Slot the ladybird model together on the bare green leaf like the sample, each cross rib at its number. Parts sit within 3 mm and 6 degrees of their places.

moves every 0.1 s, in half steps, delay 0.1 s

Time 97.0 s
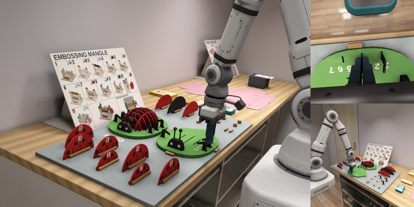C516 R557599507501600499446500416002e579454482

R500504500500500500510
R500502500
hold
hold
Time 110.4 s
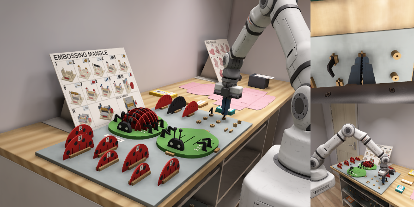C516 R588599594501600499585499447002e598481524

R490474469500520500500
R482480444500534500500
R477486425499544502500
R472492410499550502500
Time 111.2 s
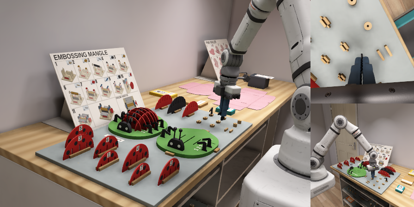C516 R579594567500600500544500410002e594466509

R467498405500556500500
R468500403499556502500
R470500403497556501500
R470502403497556501500
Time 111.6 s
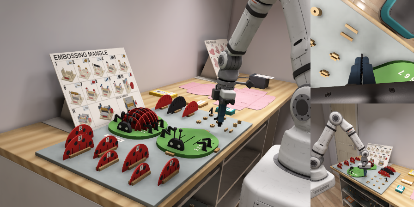C516 R573594547500600501506501400002e591459498

R469502405498556499500
R470502408500554500500
R472504415499550502500
R477506430499542502500
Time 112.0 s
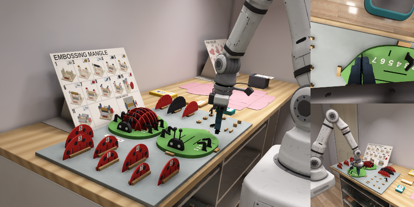C516 R567594528501600500468501405002e588455489

R482506444497534501500
R487508461498524499500
R492508476500516500500
hold
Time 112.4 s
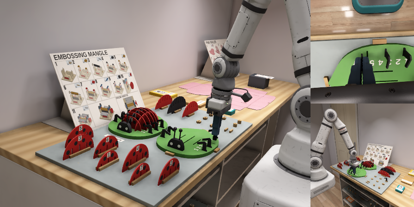C516 R564596518501600500448500414002e586453484

R499502497
R500500500
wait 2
R499500497
R498502495
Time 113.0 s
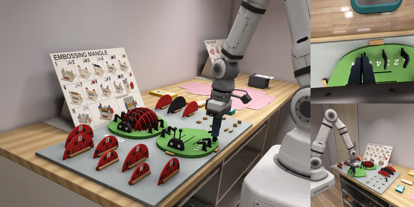C516 R563596517500600500447500415002e585453484

R496502494498500499500
R496502494
R497502497
R501504498
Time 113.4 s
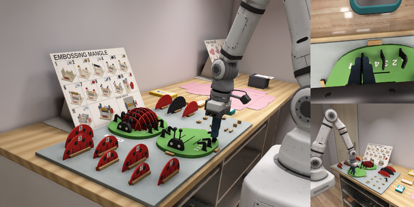C516 R563597516501600499447500415002e584453484

R502508501
R500510500
R500510500
R500512500
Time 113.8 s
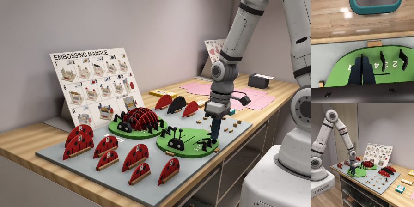C516 R563598516501600499447500415002e584454485

R500512500
R500512500
hold
hold
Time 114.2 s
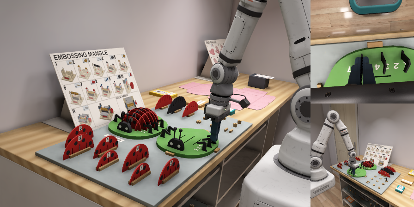C516 R563600516501600499447500415002e582455486

R500504500500502500510
R500502500
R500502500500500500500
hold
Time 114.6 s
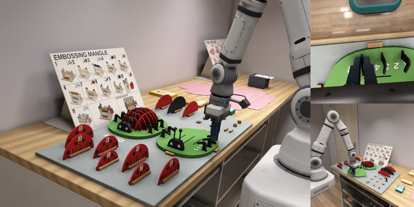C516 R563600516500600499446500416011e582455487

hold
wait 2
R500486500
R500472500
R500456504500504500500
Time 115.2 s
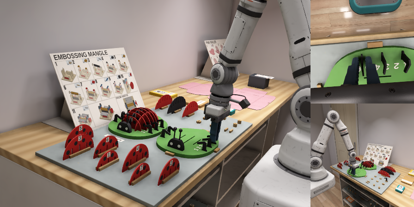C516 R563600516500600499447500415012e583455486

R502450511500512500500
R506456536500524500500
R509468561500534500527
R511480592500546500500
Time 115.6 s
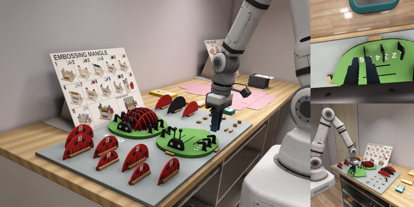C516 R563590519500600500440500420012e588451480

R512488609500554500500
R513496618500558500500
R515498619500558500500
R515500619500558500500
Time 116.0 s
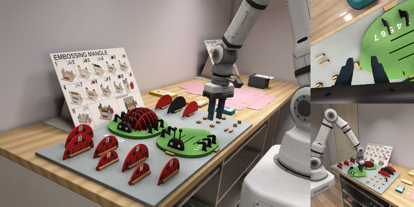C516 R565587539500600499416500446037e589455489

R515500619503558499500
R515500619503558499500
R513500618500558500500
R513500618500560500500
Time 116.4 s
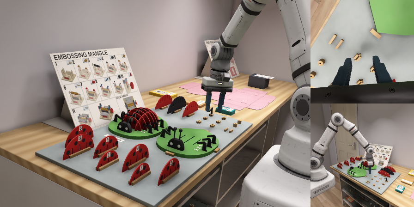C516 R568587564500600499401500485039e590462502

R513502618502558501500
R513504614503556499500
R514506606501552498500
R511512590500544500500
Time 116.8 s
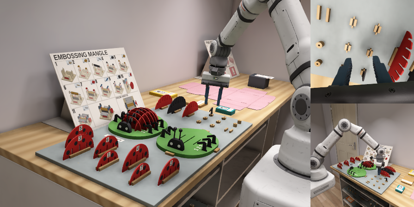C516 R571588587500600499403500526039e590473516

R508516569502536501500
R505518543502526501500
R502518522502516501500
R501512509
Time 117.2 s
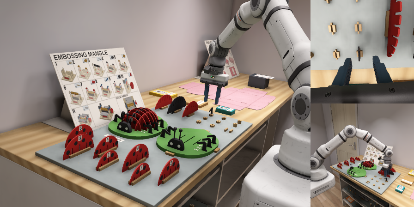C516 R573591602500600499414501551039e591484525

R501504503500502500500
hold
hold
R506508496500500500480
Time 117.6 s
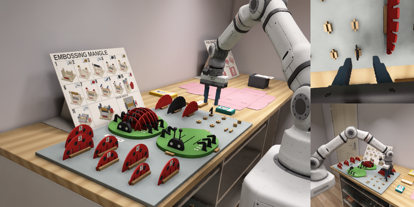C516 R573592603500600499415501553039e591485526

R511516493
R514528492
R510534495502500501500
R507532498
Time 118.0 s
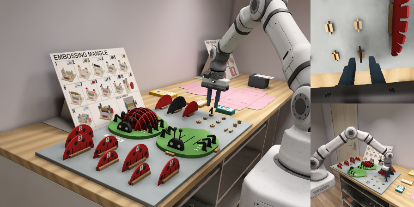C516 R575597602500600499415501553020e591486527

R503522499500500500481
R500510500
R500504500
R500502500
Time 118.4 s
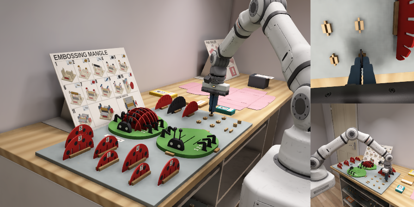C516 R575600602500600499415500553003e591488528

hold
hold
R500490500
R499480497
R493472489501492498500
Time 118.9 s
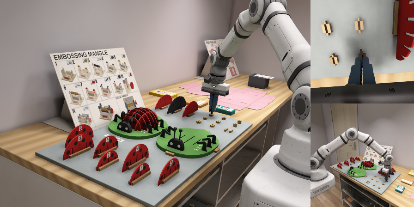C516 R575600602500600499415500553002e591488528

R486472475500482500500
R469478456500468500500
R457486439500458500500
R445492424500450500500
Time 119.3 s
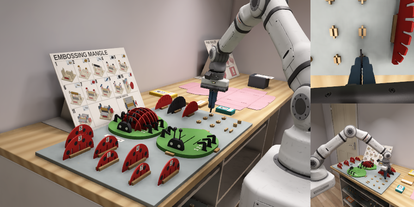C516 R572595598500600499410500543002e590482524

R443494419500446500500
R443496419500444500500
R443496419498444499500
R441498418497444501500
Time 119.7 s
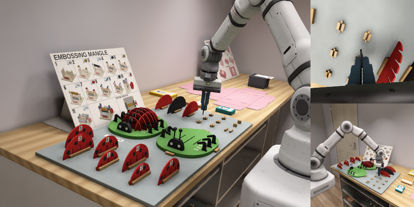C516 R561594582500600500400500507002e585474515

R442500416497444501500
R442500416500444500500
R441500418500444500500
R441500418498444499500
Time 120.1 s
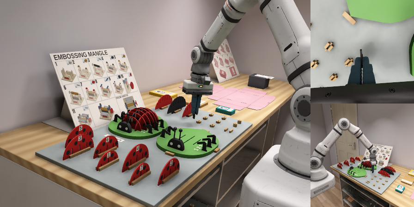C516 R549594565501600500405500468002e579469506

R443502419497444501500
R447504420497446501500
R449504425500450500500
R457504439500458500500
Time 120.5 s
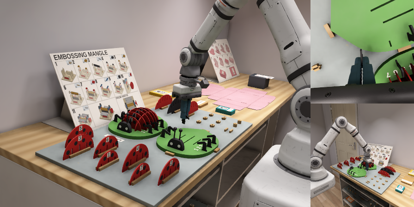C516 R538594548501600499425500434002e573465498

R465506451500466500500
R478508468497478501500
R486508480500486500500
R493506491500492500500
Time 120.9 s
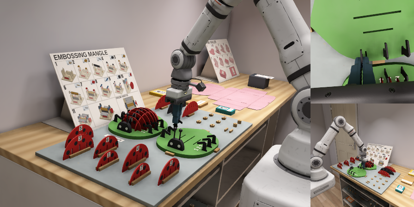C516 R531595538501600499444500417002e569464494

hold
hold
hold
hold
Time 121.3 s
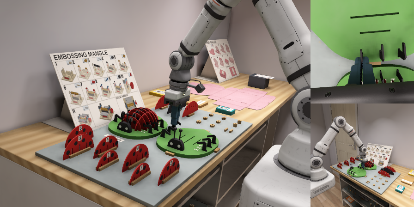C516 R530596537501600499447500415002e568465493

hold
R503504499
R503508497
R503510499
R500510500
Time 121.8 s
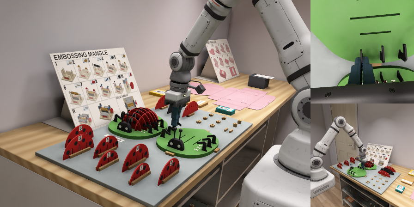C516 R530597536501600499447500415002e568465494

R500510500
R500510500
R500512500
R500512500
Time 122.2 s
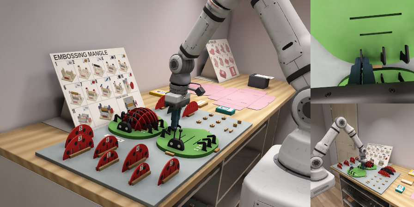C516 R530599536501600499447500415002e567466494

hold
hold
R500504500498502499510
R500502500
R500502500500500500500
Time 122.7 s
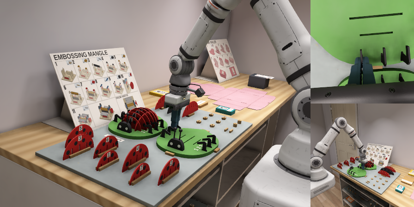C516 R530600536501600499446500416002e566467495

hold
hold
hold
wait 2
R500486500
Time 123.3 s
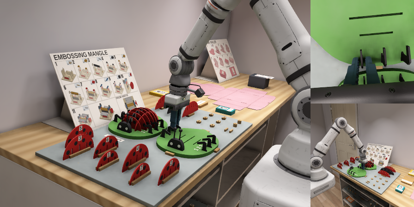C516 R530600536501600499446500416012e566467495

R502470501500502500500
R503450503500510500500
R505438510500522500500
R511438534500536500500
